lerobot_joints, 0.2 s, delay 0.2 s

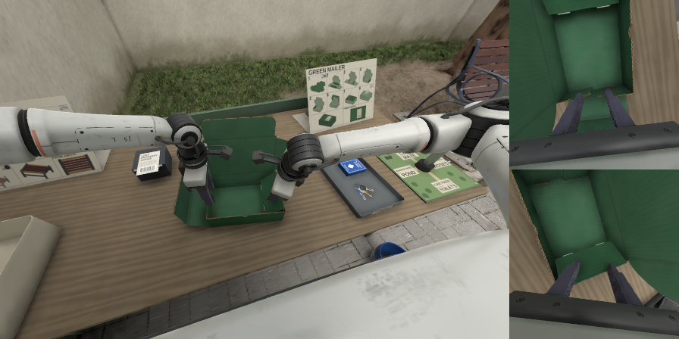R joints 81 48 -100 124 -123 74 26, 432 -169 86, 32 4 -95, 78 -57 25, 60. L joints 97 14 -115 87 -82 66 -30, 471 45 83, 2 -1 -100, -99 16 -2, 48. Torso joints 382. Base. Camera 140 -20 567, 62 -17 -76, -26 -96 0
{"right_j1.pos": 81.3, "right_j2.pos": 48.5, "right_j3.pos": -100.4, "right_j4.pos": 123.6, "right_j5.pos": -122.8, "right_j6.pos": 73.7, "right_j7.pos": 25.7, "right_grip.pos": 47, "left_j1.pos": 96.9, "left_j2.pos": 14.3, "left_j3.pos": -115.3, "left_j4.pos": 86.8, "left_j5.pos": -81.9, "left_j6.pos": 66.3, "left_j7.pos": -29.6, "left_grip.pos": 38, "t1.pos": 381.6, "forward.pos": 0.0, "left.pos": 0.0, "turn_left.pos": 0.0}

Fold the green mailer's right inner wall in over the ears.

{"right_j1.pos": 78.5, "right_j2.pos": 49.4, "right_j3.pos": -105.8, "right_j4.pos": 128.1, "right_j5.pos": -139.2, "right_j6.pos": 72.6, "right_j7.pos": 27.1, "right_grip.pos": 47, "left_j1.pos": 95.6, "left_j2.pos": 13.7, "left_j3.pos": -115.7, "left_j4.pos": 85.2, "left_j5.pos": -81.7, "left_j6.pos": 66.2, "left_j7.pos": -30.5, "left_grip.pos": 39, "t1.pos": 379.8, "forward.pos": 0.0, "left.pos": 0.0, "turn_left.pos": 0.0}
